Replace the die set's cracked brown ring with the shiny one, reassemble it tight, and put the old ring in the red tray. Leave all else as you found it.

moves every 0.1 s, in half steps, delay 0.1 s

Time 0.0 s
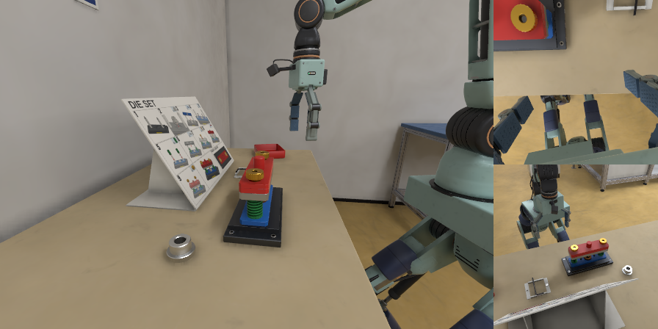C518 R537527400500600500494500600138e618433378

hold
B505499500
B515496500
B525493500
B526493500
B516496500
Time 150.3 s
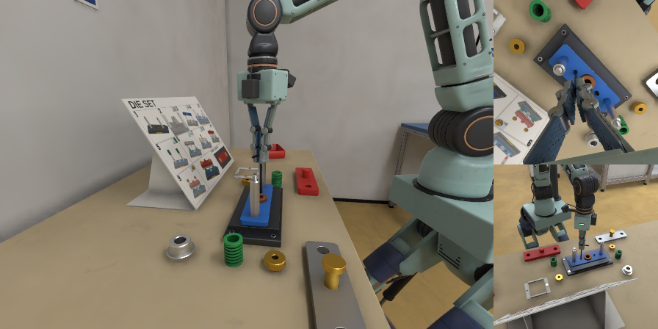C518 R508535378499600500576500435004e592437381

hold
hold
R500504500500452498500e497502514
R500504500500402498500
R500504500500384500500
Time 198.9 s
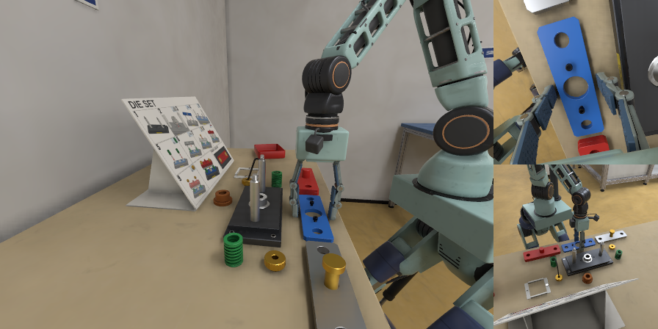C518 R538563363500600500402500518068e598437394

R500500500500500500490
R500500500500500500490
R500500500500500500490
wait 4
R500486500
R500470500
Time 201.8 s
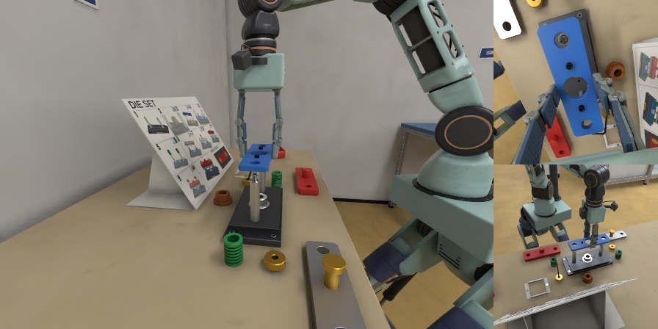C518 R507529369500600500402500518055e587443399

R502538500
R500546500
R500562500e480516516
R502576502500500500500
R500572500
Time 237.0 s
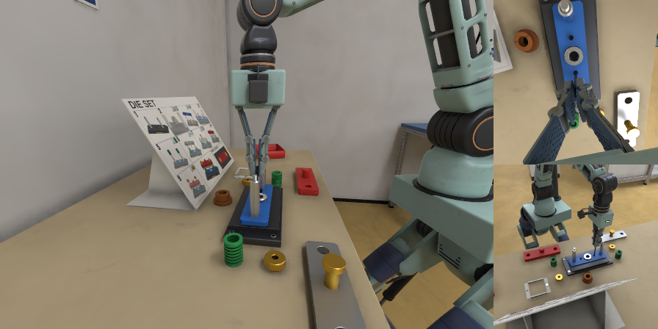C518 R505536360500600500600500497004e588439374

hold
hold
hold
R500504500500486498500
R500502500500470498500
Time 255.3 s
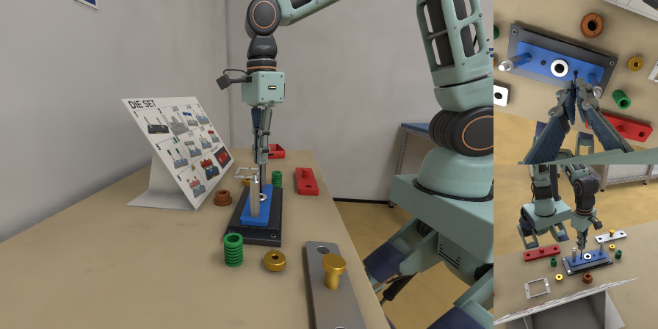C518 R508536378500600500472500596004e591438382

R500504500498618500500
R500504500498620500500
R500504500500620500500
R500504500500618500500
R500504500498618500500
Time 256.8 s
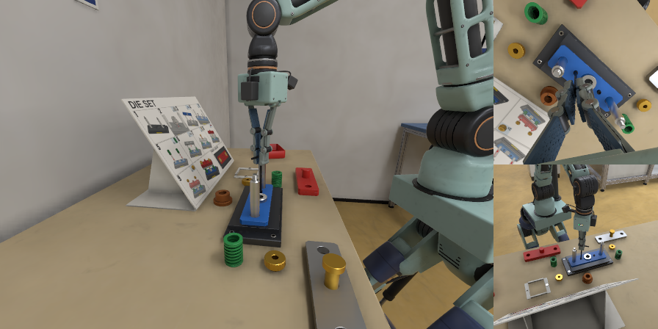C518 R508536378499600499572500431004e592437375

R500494500500408500500
R500500500500388500500
R500500500500384500500
R500500500500384500500
R500500500500384500500
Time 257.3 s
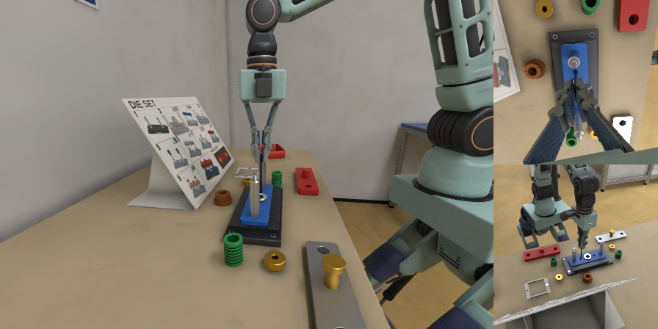C518 R508534378500600500599500514004e592437377

R500500500500384500500
R500500500500382500500
R500500500500382500500
R500500500500384500500
R500500500500384498500
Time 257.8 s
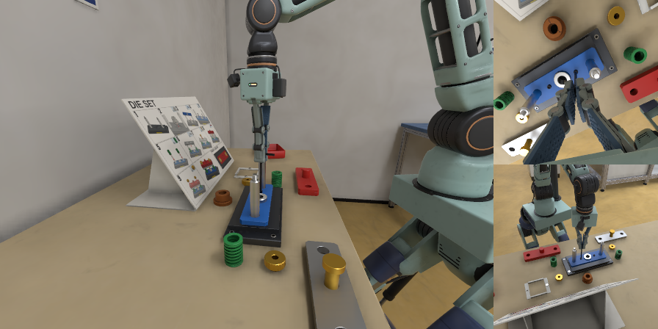C518 R508534378500600500533500594004e592437379

R500500500500382500500
R500502500500384500500
R500500500500384500500
R500500500500384500500e500502518
R500500500500384500500
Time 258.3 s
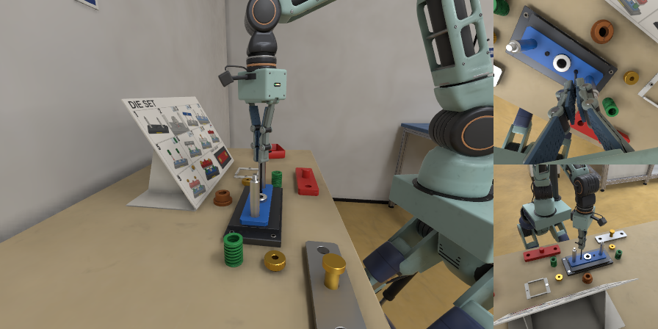C518 R508534378501600500439500579004e591438382

R500500500500384500500
R500500498500384500500
R500500500500382500500
R500500502500382502500
R500500502500382502500
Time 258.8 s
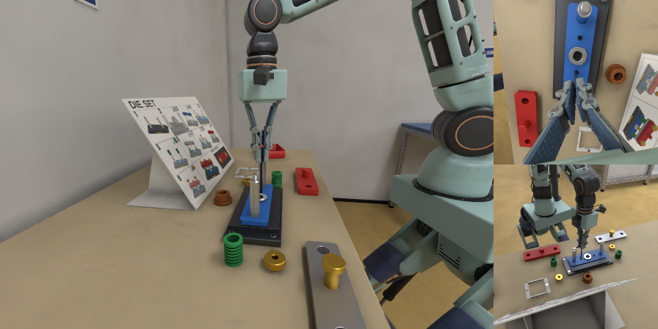C518 R508534378500600500404500470004e591438387

R500500500500384500500
R500500498500384500500
R500500500500392500500
R500502500500432500500
R500504500500476500500
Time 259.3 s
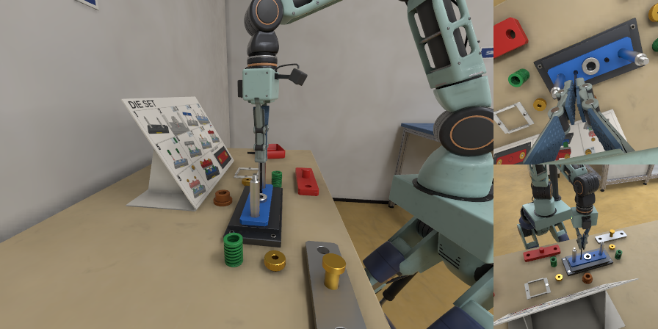C518 R509534378500600500476500403004e591439391

R500508500
R500510500
R500508500500500500500
hold
hold
R500504500500548500500
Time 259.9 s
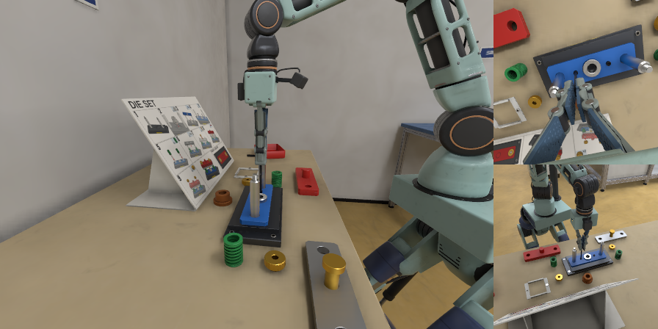C518 R508536378500600500480500402004e591439391

R500504500500598500500
R500504498500616500500
R500504498500618500500
R500504500500618500500
R500504500498618500500
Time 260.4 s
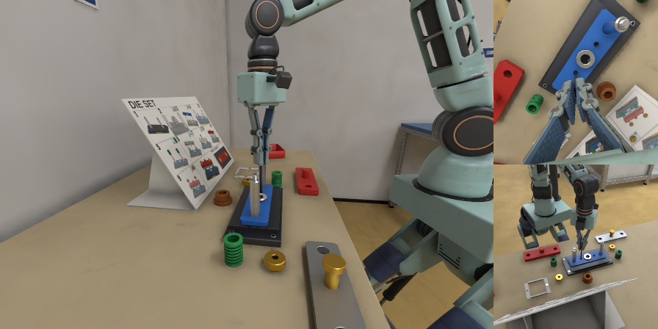C518 R508536378499600501423500436004e591438387

R500504500498618500500
R500504498498620498500
R500504498500620498500
R500504498500618498500
R500504500498618500500
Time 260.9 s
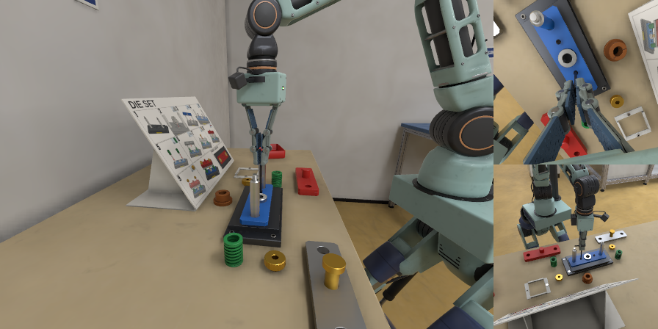C518 R508536378500600501413500549004e591438383

R500504500498618500500
R500504500498620500500e499500496
R500504498500618500500
R500504500500618500500
R500504500500618500500
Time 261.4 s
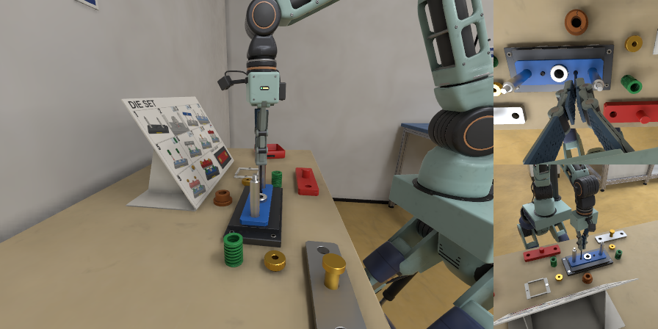C518 R508536378500600500505500600004e591438381

R500504500498620500500
R500504500498618500500
R500504500500618500500
R500504498500618500500
R500504500500620500500
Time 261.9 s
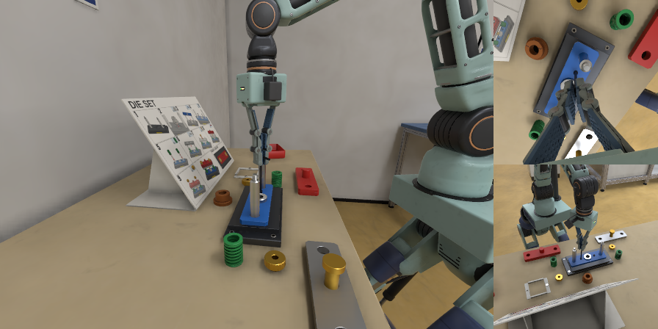C518 R508536378500600499586500551004e591438378

R500504500500620500500
R500504500500620500500
R500504500500610500500
R500504500500568500500
R500504500500526500500
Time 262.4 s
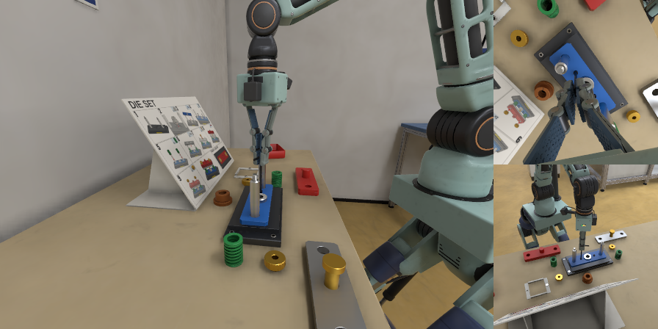C518 R508536378499600500584500446004e592437374

R500496500
R500490500500494500500
R500488500500452500500
R500494500500408500500
R500500500500388498500
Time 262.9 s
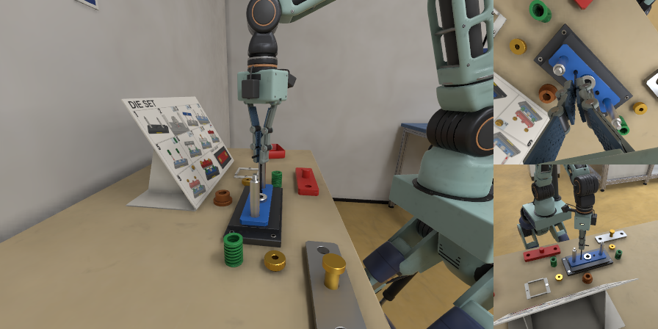C518 R508534378499600500582500442004e592437374

R500500500500384498500
R500500500500384500500
R500500500500384500500
R500500500500382500500
R500500500500384500500
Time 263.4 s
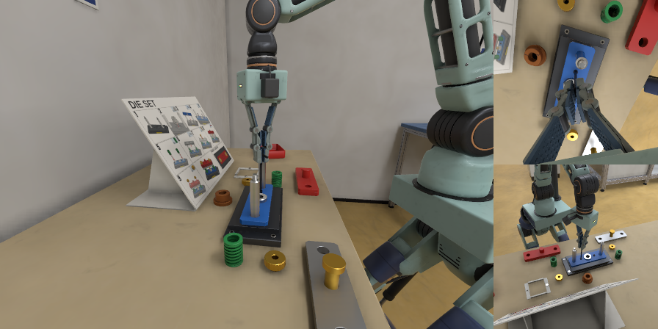C518 R508534378500600500589500545004e592437377

R500500500500384500500e498502518
R500500500500384500500
R500500502500384500500
R500500498500384500500
R500500498500382500500
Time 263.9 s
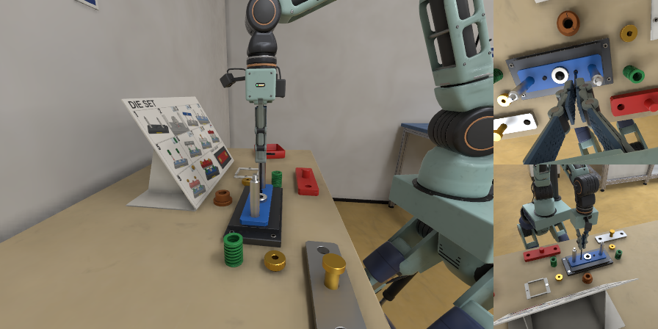C518 R508534378500600500501500600004e592438381

R500502500500382500500
R500502502500384500500
R500500500502384500500
R500500500502384500500
R500500500500384500500
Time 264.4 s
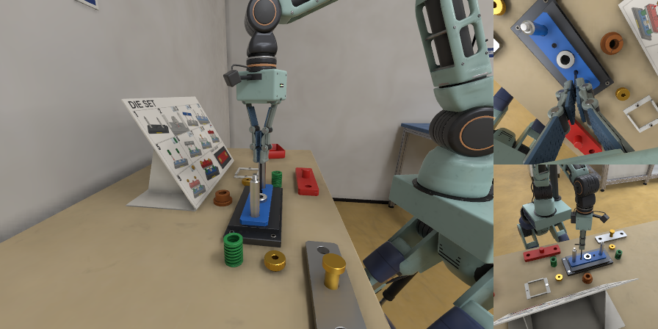C518 R508534378500600500416500555004e592438384

R500500500500382500500
R500500500500384500500
R500500500500384500500
R500500502500384500500
R500500502500384500500
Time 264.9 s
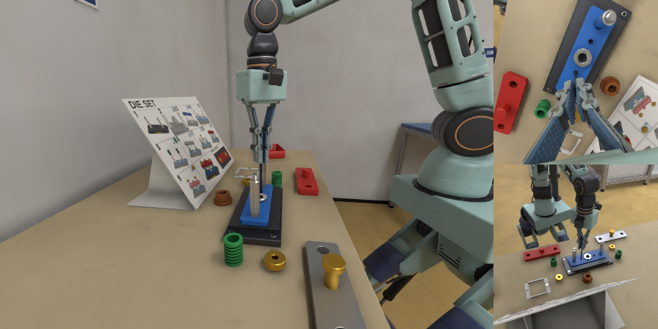C518 R508534378500600500419500441004e591438387

R500500500500390500500
R500500500500432502500
R500504500500476502500
R500508498500496500500
R500512500
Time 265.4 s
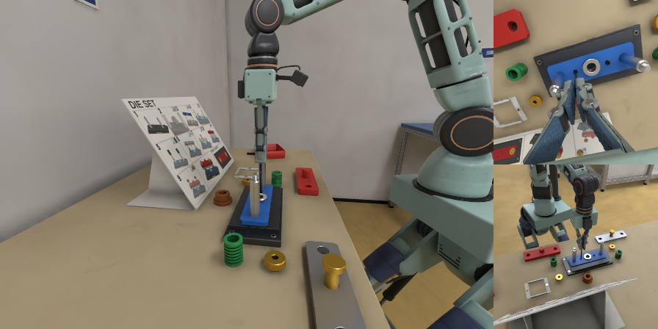C518 R508535378499600500480500402004e592439390

R500508500
hold
hold
R500504500500546500500
R500504500500592500500
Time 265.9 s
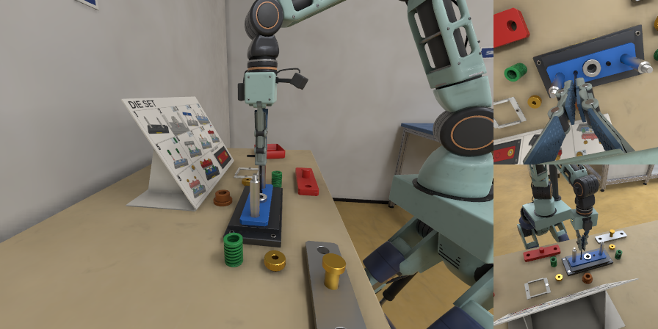C518 R508536378499600500481500402004e591439390

R500504498500608500500
R500504500498612500500
R500504500498610500500
R500504498500610498500
R500504498500612498500
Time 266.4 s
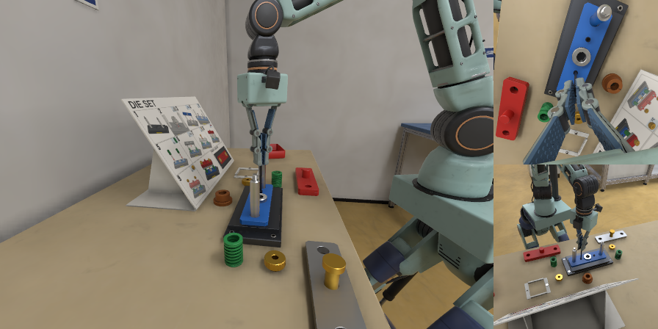C518 R508536378499600500405500468004e591438386

R500504500498612500500
R500504500498612500500
R500504498500610500500e497500495
R500504498500610500500
R500504500498612500500
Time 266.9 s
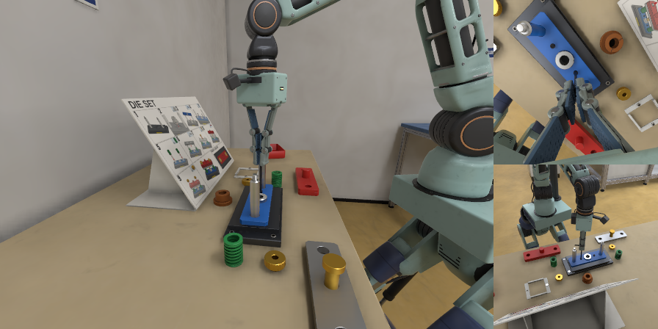C518 R508536378500600501424499565004e591438383

R500504500498612500500
R498504500498612500500
R500504500498610500500
R500504498500610500500
R500504498500610500500
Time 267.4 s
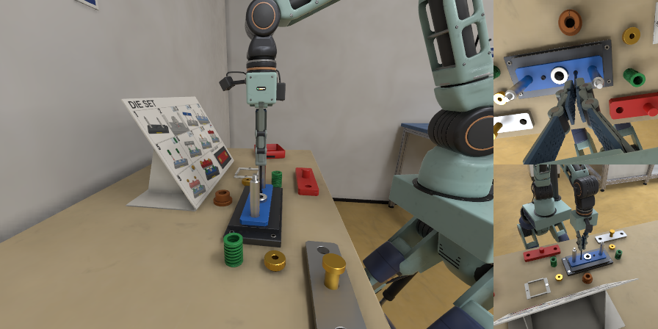C518 R508536378500600500517500599004e591438380

R500504500500612500500
R500504500498610500500
R500504500498610500500
R500504500500612500500
R500504500500612500500
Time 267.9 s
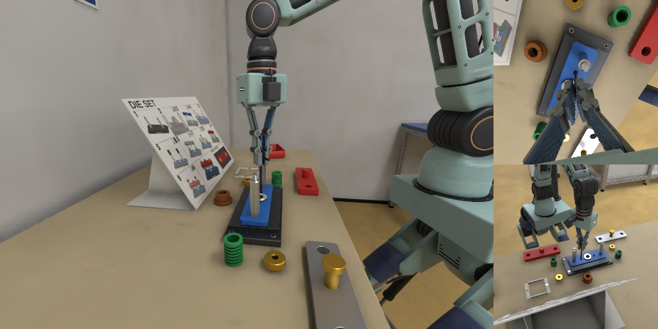C518 R508536378500600499593500536004e591438377

R500504500500610500500
R500504500500604500500
R500504500500566500500
R500504500500526500500
hold
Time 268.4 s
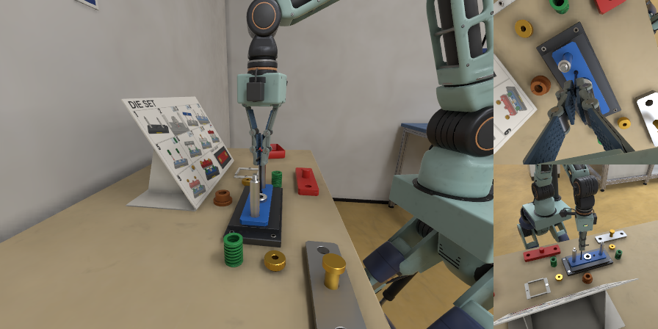C518 R508536378499600500592501460004e592437375

hold
R500504500500486498500
R500500500500470498500
R500492500500476500500
R500480502500484502500
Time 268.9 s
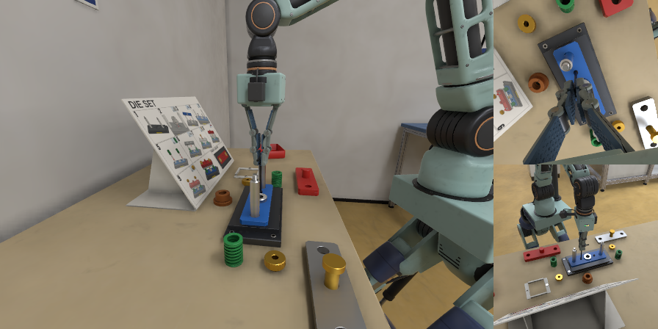C518 R508536378500600500596500471004e591438375

R494468509501470504500
R486466519503448507500
R474480543506428510500
R463496566508414510500
R468506579510408510500
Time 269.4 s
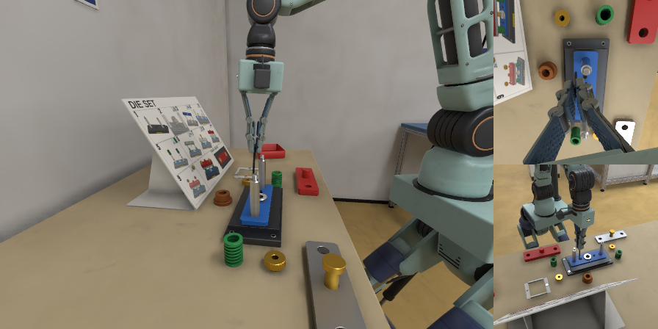C518 R504529385493600501598506517004e594437377

R484510584512406513500
R508508584515406514500
R524508579518410512500
R525518563519418508500
R521528544517430506500
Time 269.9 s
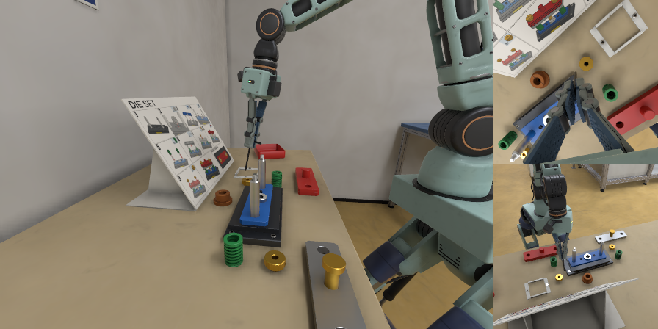C518 R504532407481598503550508586004e597436383

R512528521513452505500
R505520507507470504500
R500510502504486501500
hold
hold
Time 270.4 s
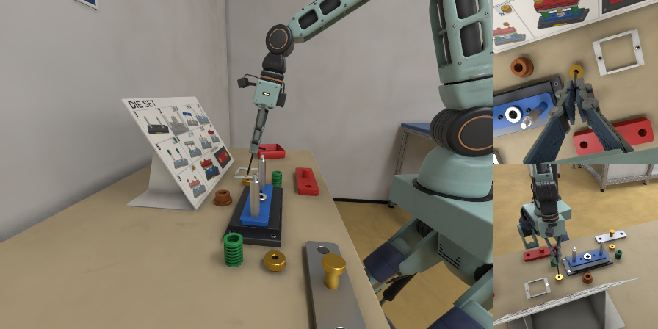C518 R506537411477597504519501598004e600435385

hold
R500510498
R500520498
R498524498
R498522500
R498520500
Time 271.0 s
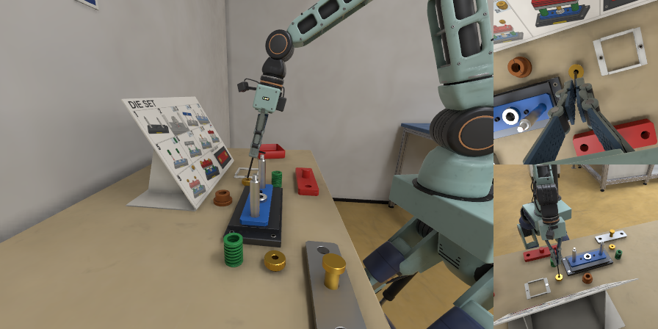C518 R506541411477597504519501598004e598436385

R500520500
R500518500
R498516502
hold
R500504500
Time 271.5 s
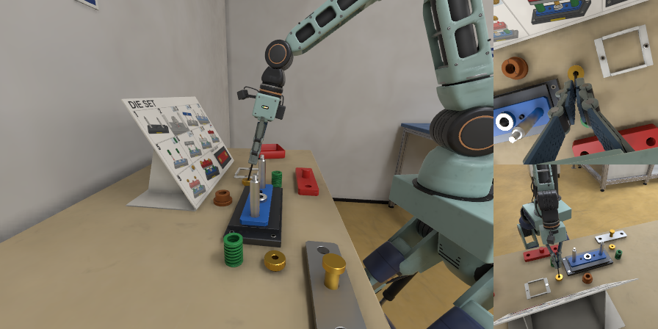C518 R506546411477597504519501598004e596436386

hold
hold
R500504500500500500516
hold
hold
hold
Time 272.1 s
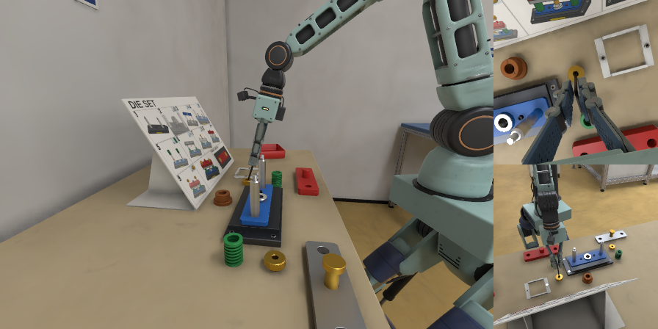C518 R506546411476597504519501598011e596436386

R502492500
R504478499
R509460498496502499500
R515442497490506500500
R514442501478516499500
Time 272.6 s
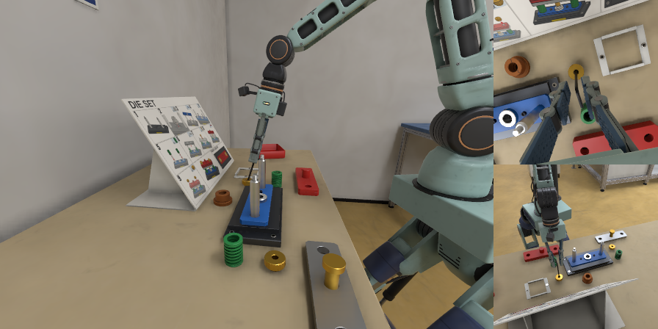C518 R507542410477597503520502598022e598436385

R511460506459528499500
R502480517446536496500
R498494528440538493500
R495504534441536491500e453530574
R495512534439534487500
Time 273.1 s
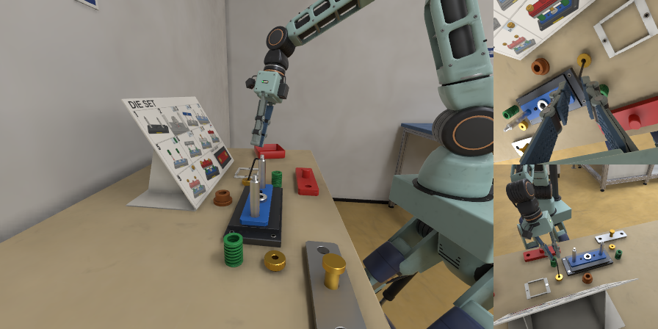C518 R509532413476593473544536582022e597437392

R496516530440534483500
R496522526441532481500
R498526520442530477500
R499530516442526475500
R498534510440524473500
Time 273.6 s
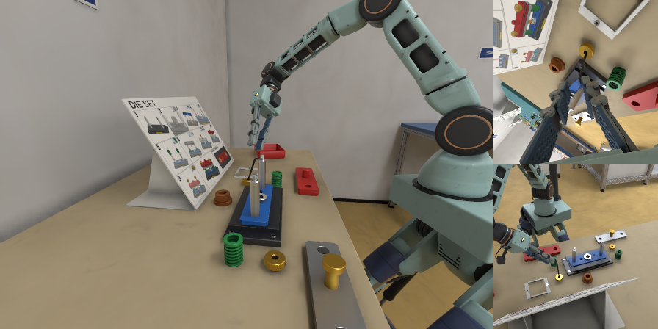C518 R508536420475574437569559541022e584450413

R499538506441522469500
R500540500442518467500
R500540498444514467500
R500536498451510471500
R500528498464506478500
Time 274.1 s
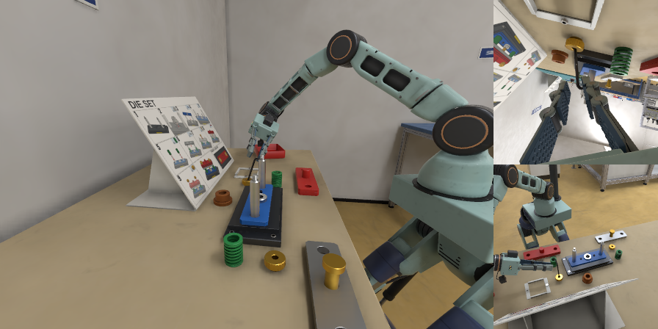C518 R507546422476534409590542492022e574473433

R500514498478502487500
R500506500
hold
hold
R498502489
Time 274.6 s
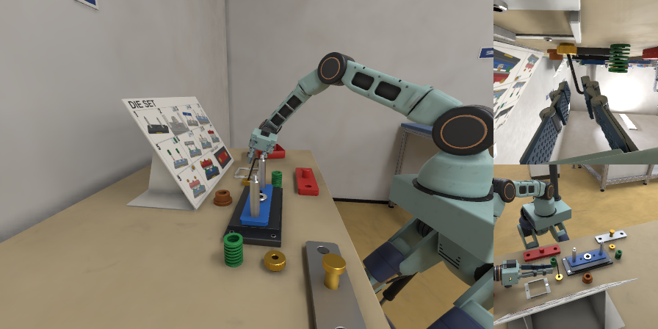C518 R507550422477519405594529483022e571483438

R496506479502502500500
R491508465
R489508459500502500500
R491508465
R495504478
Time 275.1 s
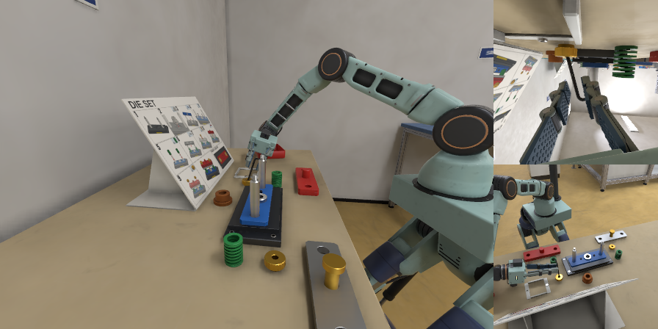C518 R506552415475520405594530482022e571481436

hold
hold
R500500500500500500478
hold
hold
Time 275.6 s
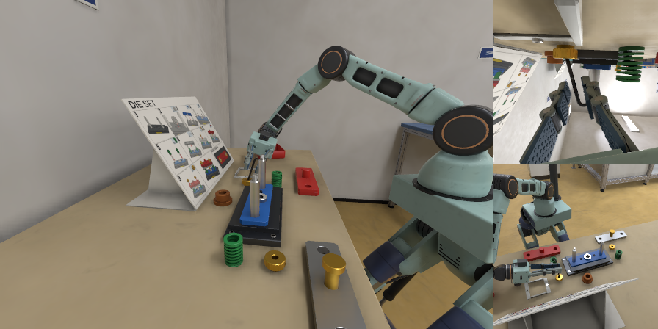C518 R505552413475520405594530482021e570480435

hold
hold
hold
hold
hold
R504488499
